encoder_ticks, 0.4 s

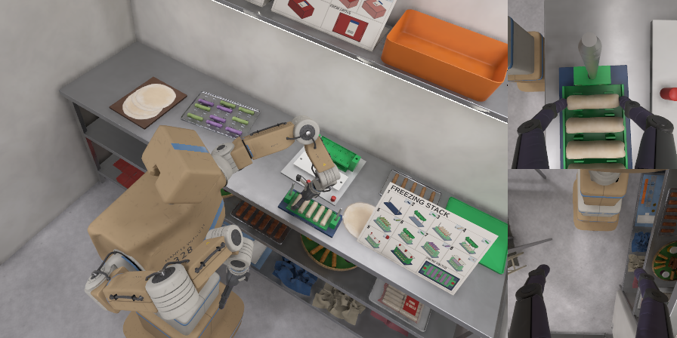R joints 136 -2 -103 107 -61 39 113, 282 -33 242, 0 0 -100, 0 100 0, 126, tips 0 -74 146, 0 74 147. L joints -56 132 9 93 -52 31 32, 261 515 40, -34 -1 -94, -1 100 -1, 77, tips 0 48 146, 0 -46 146. Torso joints 533. Base. Camera 485 -447 1414, -27 57 -78, 84 53 9
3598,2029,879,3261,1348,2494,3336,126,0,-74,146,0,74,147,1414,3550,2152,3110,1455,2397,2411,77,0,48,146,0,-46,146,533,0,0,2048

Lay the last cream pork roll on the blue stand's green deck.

3598,2030,880,3262,1348,2494,3337,126,0,-74,146,0,74,147,1419,3550,2152,3117,1453,2392,2417,84,0,53,146,0,-50,146,532,0,0,2048
